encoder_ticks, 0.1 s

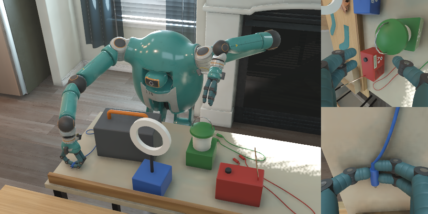R joints 87 42 -58 49 76 -85 -65, 653 -248 818, 3 1 -100, 2 100 1, 6, tips 0 -13 128, 12 8 129, -12 12 130. L joints 92 122 -46 138 98 -65 47, 414 325 1121, 63 -5 -77, -77 7 -64, 60, tips 0 40 145, 12 -38 147, -12 -38 147. Torso joints 436. Base. Camera 1775 566 2019, -79 -27 -56, -30 95 -3
3043,2525,1384,2608,2910,1077,1307,6,0,-13,128,12,8,129,-12,12,130,3093,3433,1526,3623,3167,1313,2577,60,0,40,145,12,-38,147,-12,-38,147,436,0,0,2048

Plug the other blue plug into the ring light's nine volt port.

3062,2542,1361,2627,2936,1070,1319,0,0,4,116,12,-7,120,-12,-4,121,3094,3435,1527,3623,3169,1313,2576,61,0,40,145,12,-37,147,-12,-38,147,436,0,0,2048
